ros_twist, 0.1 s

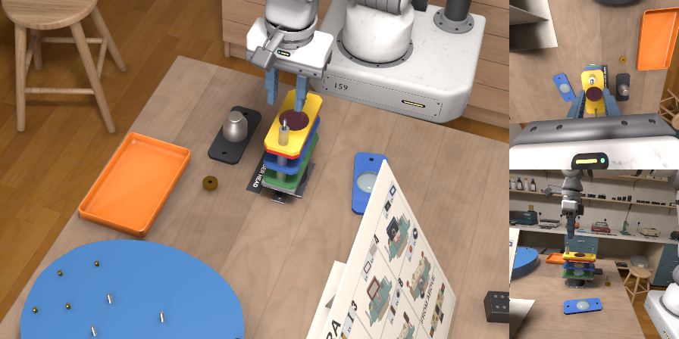R 548 -58 225, 0 0 -100, -4 -100 0, 32. Camera 1325 142 1011, -61 -19 -76, -32 95 2

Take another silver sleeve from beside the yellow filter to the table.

twist: {linear: {x: 0.018, y: 0.003, z: -0.092}, angular: {x: 0.00, y: 0.00, z: 0.00}}
gripper: {position: 0.032}
